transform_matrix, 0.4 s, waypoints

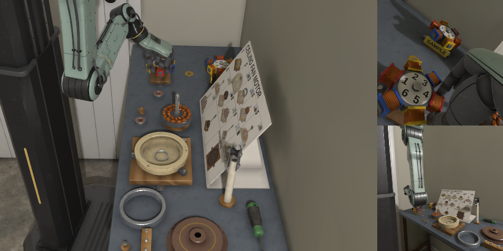R 218 319 74, 1 2 -100, 98 19 1, 18, tips 19 31 148, 20 82 150, 8 54 75, -14 52 68. Base. Camera 505 -1028 1019, -9 74 -66, 98 17 5
matrix: -0.186 0.983 0.008 0.218 0.982 0.186 0.019 0.319 0.017 0.011 -1.000 0.074; gripper: 0.018; thumb: 0.019 0.031 0.148; index: 0.020 0.082 0.150; middle: 0.008 0.054 0.075; ring: -0.014 0.052 0.068
base: 0.000 0.000 0.000

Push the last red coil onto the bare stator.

matrix: -0.238 0.971 0.020 0.222 0.971 0.238 -0.007 0.315 -0.011 0.018 -1.000 0.136; gripper: 0.027; thumb: 0.019 0.023 0.148; index: 0.019 0.089 0.150; middle: 0.008 0.053 0.087; ring: -0.013 0.049 0.077
